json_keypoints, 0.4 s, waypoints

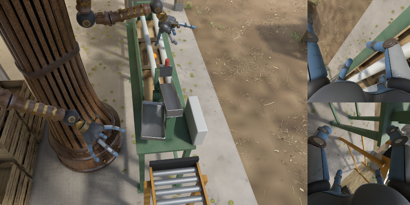R 497 -131 13, 59 28 -75, 80 -34 50, 195, tips 0 -110 179, 110 0 179, 0 109 179, -109 0 179. L 377 658 256, 31 40 -86, 66 -74 -11, 69, tips 0 45 178, 146 0 158, 0 -44 179, -141 0 162. Camera 1063 -503 1221, -36 50 -78, 79 62 3
{"right": {"points": [425.7, -165.0, 103.7, 411.2, -95.1, -40.8, 582.7, -167.5, 67.4], "thumb": [0.0, -109.7, 178.9], "index": [110.1, -0.1, 179.1], "middle": [0.0, 109.5, 179.0], "ring": [-109.4, 0.0, 179.0]}, "left": {"points": [340.1, 609.9, 359.6, 406.9, 624.8, 251.3, 347.9, 691.3, 261.0], "thumb": [0.0, 44.9, 178.4], "index": [145.9, 0.0, 157.6], "middle": [-0.1, -44.2, 178.6], "ring": [-141.3, -0.1, 161.7]}}

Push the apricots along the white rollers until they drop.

{"right": {"points": [425.7, -165.7, 103.6, 411.2, -95.6, -40.9, 582.8, -168.2, 67.3], "thumb": [0.0, -109.6, 178.9], "index": [110.1, -0.2, 179.0], "middle": [0.0, 109.4, 179.0]}, "left": {"points": [337.3, 601.9, 429.2, 421.1, 597.7, 318.2, 328.0, 702.5, 333.5], "thumb": [0.0, 72.9, 178.4], "index": [146.1, 0.0, 157.4], "middle": [-0.1, -72.5, 178.7], "ring": [-145.0, -0.1, 158.1]}}
